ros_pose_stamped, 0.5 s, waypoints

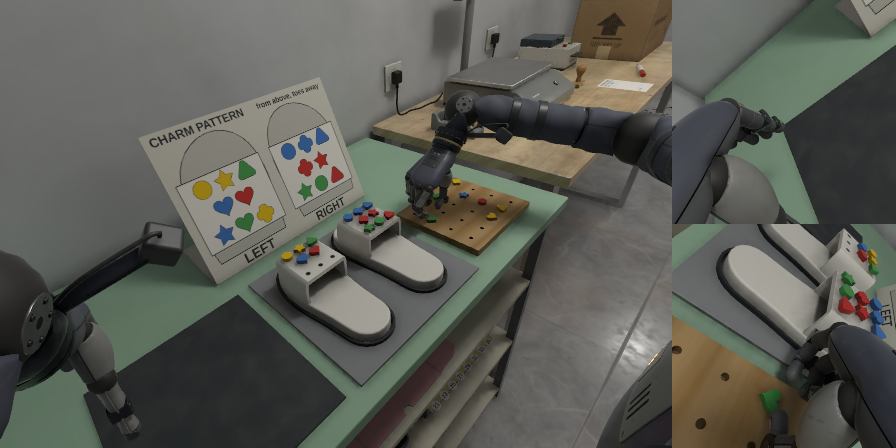R 534 -253 34, 0 3 -100, 2 100 3, 16, tips 17 25 106, 17 69 108, 7 44 74, -10 40 66, -22 39 59. L 482 356 174, 0 0 -100, -100 -2 0, 96, tips 15 12 123, 21 -103 125, 4 -106 126, -13 -107 121, -28 -104 102. Camera 158 303 491, 64 -50 -58, -67 -74 -10
right_pose: {position: {x: 0.5336, y: -0.2529, z: 0.0337}, orientation: {x: 0.009, y: 1.000, z: 0.013, w: 0.001}}
right_gripper: {position: 0.0163}
right_thumb: {thumb_x: 0.0169, thumb_y: 0.0250, thumb_z: 0.1064}
right_index: {index_x: 0.0173, index_y: 0.0691, index_z: 0.1080}
right_middle: {middle_x: 0.0066, middle_y: 0.0436, middle_z: 0.0739}
right_ring: {ring_x: -0.0101, ring_y: 0.0403, ring_z: 0.0659}
right_little: {little_x: -0.0215, little_y: 0.0393, little_z: 0.0593}
left_pose: {position: {x: 0.4819, y: 0.3560, z: 0.1744}, orientation: {x: 0.713, y: -0.702, z: 0.000, w: 0.001}}
left_gripper: {position: 0.0960}
left_thumb: {thumb_x: 0.0147, thumb_y: 0.0124, thumb_z: 0.1229}
left_index: {index_x: 0.0206, index_y: -0.1033, index_z: 0.1250}
left_middle: {middle_x: 0.0036, middle_y: -0.1064, middle_z: 0.1259}
left_ring: {ring_x: -0.0127, ring_y: -0.1070, ring_z: 0.1213}
left_little: {little_x: -0.0279, little_y: -0.1042, little_z: 0.1023}

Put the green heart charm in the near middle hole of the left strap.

right_pose: {position: {x: 0.5333, y: -0.2528, z: 0.0121}, orientation: {x: 0.009, y: 1.000, z: 0.013, w: 0.001}}
right_gripper: {position: 0.0168}
right_thumb: {thumb_x: 0.0171, thumb_y: 0.0243, thumb_z: 0.1064}
right_index: {index_x: 0.0168, index_y: 0.0693, index_z: 0.1083}
right_middle: {middle_x: 0.0066, middle_y: 0.0436, middle_z: 0.0740}
right_ring: {ring_x: -0.0101, ring_y: 0.0406, ring_z: 0.0654}
right_little: {little_x: -0.0213, little_y: 0.0393, little_z: 0.0593}
left_pose: {position: {x: 0.4817, y: 0.3560, z: 0.1745}, orientation: {x: 0.713, y: -0.702, z: 0.000, w: 0.001}}
left_thumb: {thumb_x: 0.0145, thumb_y: 0.0117, thumb_z: 0.1226}
left_index: {index_x: 0.0207, index_y: -0.1046, index_z: 0.1247}
left_middle: {middle_x: 0.0037, middle_y: -0.1066, middle_z: 0.1258}
left_ring: {ring_x: -0.0126, ring_y: -0.1072, ring_z: 0.1212}
left_little: {little_x: -0.0278, little_y: -0.1043, little_z: 0.1022}
